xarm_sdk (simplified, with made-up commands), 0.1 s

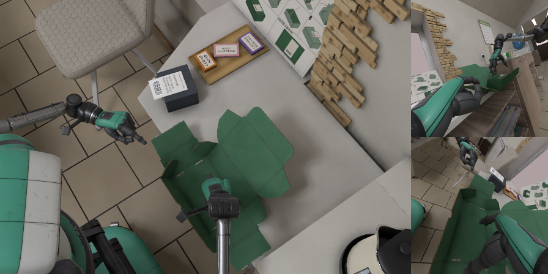R 468 -61 801, -3 -12 -99, 34 93 -13, 96, tips 15 -13 123, 24 105 124, 5 112 125, -10 41 66, -21 39 60. L 377 256 762, 19 -70 -69, -61 46 -64, 0, tips 32 -78 94, 29 -110 121, 5 -41 64, -10 -37 59, -22 -37 54. Base. Camera 292 -387 2041, 20 37 -90, 82 -56 -5
right.set_servo_cartesian([468.5, -61.2, 801.4, -172.8, 0.6, 160.0])
right.set_gripper_position(850)
right.move_thumb(15.1, -12.5, 122.9)
right.move_index(23.7, 105.5, 124.0)
right.move_middle(5.4, 112.2, 125.0)
right.move_ring(-9.7, 40.5, 66.3)
right.move_little(-21.1, 39.1, 60.0)
left.set_servo_cartesian([377.3, 255.9, 762.4, -137.1, -19.9, -144.7])
left.set_gripper_position(0)
left.move_thumb(32.5, -77.8, 94.4)
left.move_index(29.0, -110.5, 121.4)
left.move_middle(5.3, -40.7, 63.9)
left.move_ring(-9.9, -37.2, 58.6)
left.move_little(-21.9, -37.3, 54.4)
base.move(0.0, 0.0, 0.0)

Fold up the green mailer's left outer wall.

right.set_servo_cartesian([454.3, -57.5, 813.2, -172.5, -1.0, 144.2])
right.move_index(23.8, 106.1, 124.2)
right.move_middle(6.0, 107.0, 124.9)
right.move_ring(-9.8, 40.7, 66.2)
right.move_little(-20.5, 38.4, 60.5)
left.set_servo_cartesian([401.0, 258.1, 786.2, -138.0, -29.9, -135.8])
left.move_thumb(32.4, -77.8, 94.4)
left.move_index(29.0, -110.4, 121.5)
left.move_ring(-10.0, -37.5, 58.5)
left.move_little(-21.7, -37.3, 54.5)
base.move(-0.2, -0.1, 0.0)
